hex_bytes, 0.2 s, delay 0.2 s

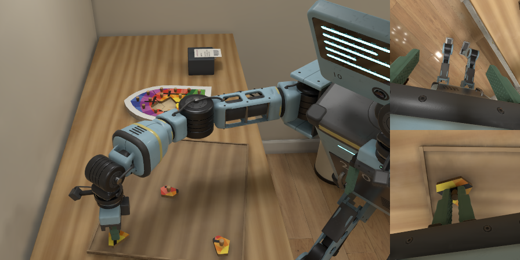R -212 883 738, 0 100 0, -11 0 99, 11. L 353 626 592, 0 100 0, -66 0 76, 110. Base. Camera 915, 0 60 80, 100 1 0

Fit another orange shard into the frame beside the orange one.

800808742800800800F20800800800800800800000800800800
